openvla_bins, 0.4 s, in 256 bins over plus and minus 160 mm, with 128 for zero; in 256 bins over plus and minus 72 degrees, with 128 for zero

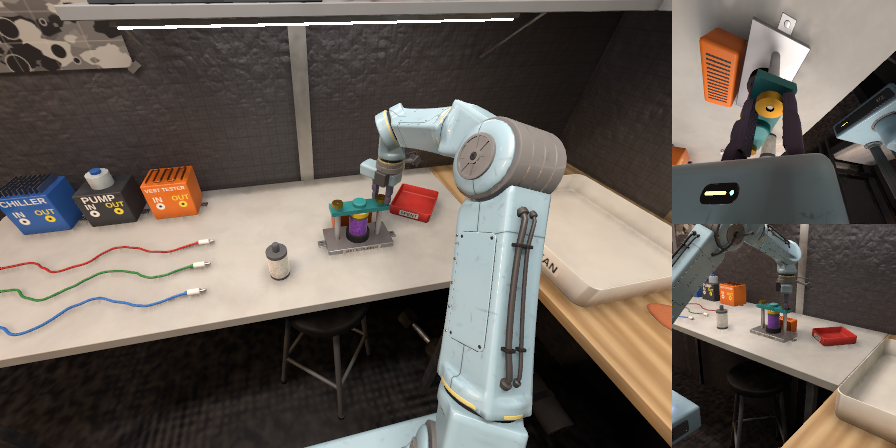R 133 -68 772, 1 77 64, 75 42 -51, 29. Base. Head -12 40. Camera 1425, 0 -77 -64

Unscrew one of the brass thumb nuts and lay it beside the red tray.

131 125 131 128 94 100 0 128 128 128 128 128
